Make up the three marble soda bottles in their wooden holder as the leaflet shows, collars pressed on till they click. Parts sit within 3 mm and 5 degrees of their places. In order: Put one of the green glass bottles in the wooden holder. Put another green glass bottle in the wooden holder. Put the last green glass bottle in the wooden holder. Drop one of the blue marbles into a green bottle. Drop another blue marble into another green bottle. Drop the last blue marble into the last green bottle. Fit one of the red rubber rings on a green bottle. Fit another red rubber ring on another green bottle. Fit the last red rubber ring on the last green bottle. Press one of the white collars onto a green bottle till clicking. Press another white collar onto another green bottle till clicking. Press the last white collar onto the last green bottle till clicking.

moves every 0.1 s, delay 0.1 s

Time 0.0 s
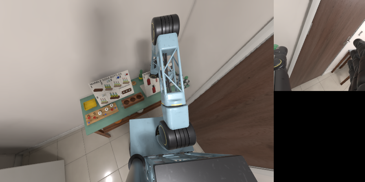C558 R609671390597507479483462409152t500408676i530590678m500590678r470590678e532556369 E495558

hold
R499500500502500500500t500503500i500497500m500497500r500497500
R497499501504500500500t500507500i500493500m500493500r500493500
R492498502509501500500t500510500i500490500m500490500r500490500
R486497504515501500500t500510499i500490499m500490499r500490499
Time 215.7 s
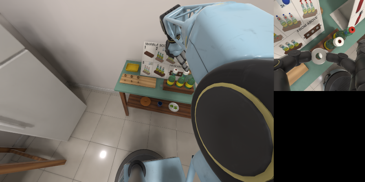C555 R574599381546586521558490419028t500472657i530602674m500523659r470599675e535521252 E583555

R542515474
R539520475
R536522477500499500500
R531520480
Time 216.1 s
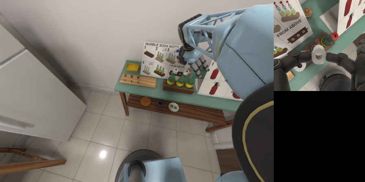C555 R590605372545586522558490420028t500472657i530602674m500523659r470599675e539518246 E583555

R525516483
R516512489
R509509493
R504505497
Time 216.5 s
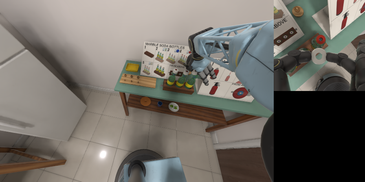C555 R601613365545586522559490420028t500472657i530602674m500523659r470599675e542516243 E583555

R501502499
hold
hold
R505500503
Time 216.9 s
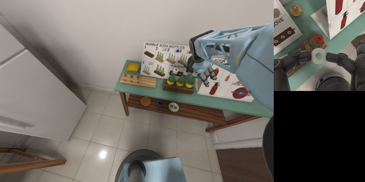C555 R602614364545586522559490420028t500472657i530602674m500523659r470599675e542516243 E583555

R510500507501500501500
R514501510502501501500
R515501511502502501500
R514502510502501501500
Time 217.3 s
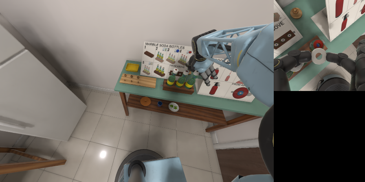C555 R606614367545586523559491420028t500472657i530602674m500523659r470599675e544518246 E583555

R512503508502501501500
R506504504
R502507502
R500508500
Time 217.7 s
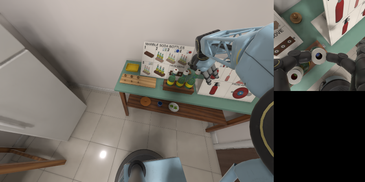C555 R610616371544587524557494418028t500472657i530602674m500523659r470599675e547520249 E583555

R500506499
R500504499
hold
hold
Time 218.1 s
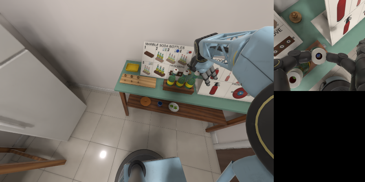C555 R611619371544586524557494418028t500472657i530602674m500523659r470599675e547521250 E583555

hold
R500500500
R500502500
R500504500
R500505500
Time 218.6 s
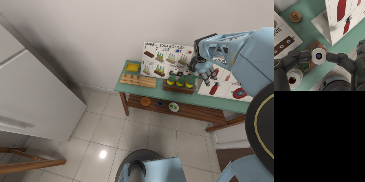C555 R611619371544586524557494418028t500472657i530602674m500523659r470599675e547521250 E583555

R500505500
R500505500
R500507500
R500509500
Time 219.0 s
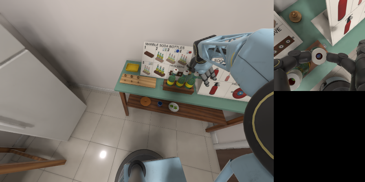C555 R611621371544586525557494418028t500472657i530602674m500524659r470599675e547521251 E583555

R501511500
R501513500
R501514500t500517492m500472485r500499500
R500501501500500500500
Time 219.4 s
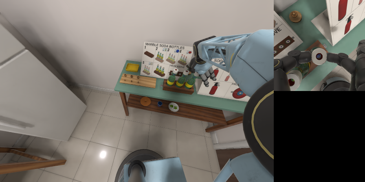C555 R611621371544586525557495418028t500472656i530602674m500524658r470599675e547521251 E583555

R500500500499500500500
Rr500497501
hold
hold
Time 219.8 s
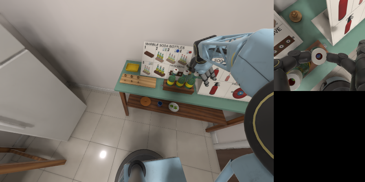C555 R611621371544586525557495418028t500472657i530602674m500524658r470595676e547521251 E583555

hold
R500499499
R499497499
R499497499
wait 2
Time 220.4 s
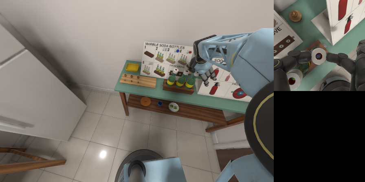C555 R610620371544586525557494418028t500472657i530602674m500523658r470595676e546521250 E583555

hold
R500500499t500514494i500505497m500478490
Rt500505498i500502499m500492497
Rt500499500i500501500m500499500
Ri500499500m500500499
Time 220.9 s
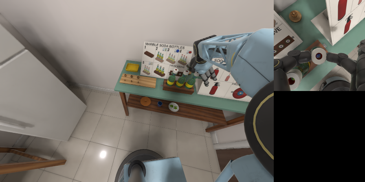C555 R610621370544586525557494418030t500471657i530603674m500525659r470595676e546521250 E583555

Rt500499500
Ri500497502m500500499
Rt500497500i500501500m500503500r500505497
Rt500493501i500510494m500507501r500513493
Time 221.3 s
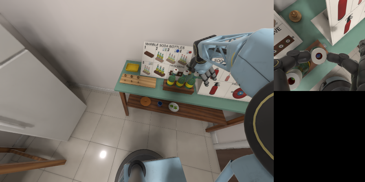C555 R610621370544586524557494418034t500469657i530602674m500527659r470596676e546521250 E583555

Rt500493500i500511493m500509501r500520489
Rt500496500i500515489m500508501r500519488
Rt500499500i500509493m500503500r500514489
Ri500507494m500499500r500505495
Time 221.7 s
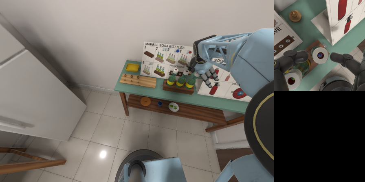C555 R610621370544586524557494418048t500464657i530616665m500535660r470616664e546521250 E583555

Ri500508493r500505495
Ri500507494
Rr500506495
R500498500
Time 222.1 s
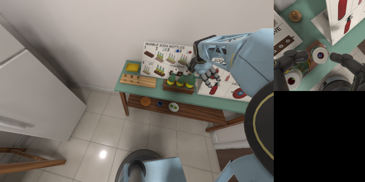C555 R610621370544586524557494418046t500464658i530623658m500534660r470616664e546521250 E583555

R500491500i500501499
R500483499i500501499r500505496
R498476495r500505496
R495471488r500505496
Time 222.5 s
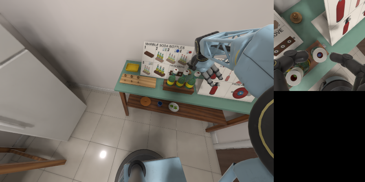C555 R610616370544586525557494418046t500464658i530624657m500534660r470621661e546520249 E583555

R491472478r500503497
R487475469
R486479467
R488483470
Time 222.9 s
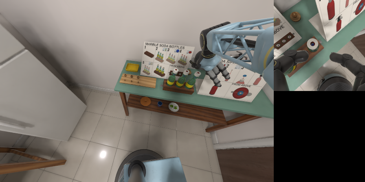C555 R606604360544586525558494418046t500464658i530625657m500533660r470624657e544514238 E583555

R492488477
R495492484
R497496492
hold
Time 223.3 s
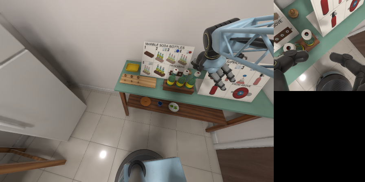C555 R602599351544586525557494418046t500464658i530625657m500533660r470625657e541509226 E583555

hold
hold
R500499500
hold
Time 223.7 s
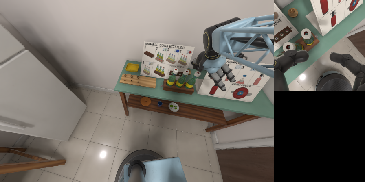C555 R602599351544586524557494418046t500464658i530625657m500533660r470625657e541509227 E583555

hold
hold
hold
hold
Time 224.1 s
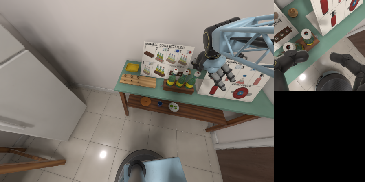C555 R602599351544586524557494418046t500464658i530625657m500533660r470625657e541509227 E583555

hold
hold
hold
hold
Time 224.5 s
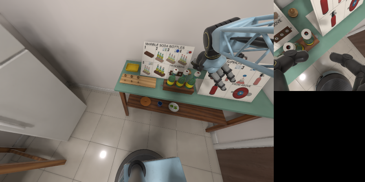C555 R602599351544586524557494418046t500464658i530625657m500533660r470625657e541509227 E583555

done
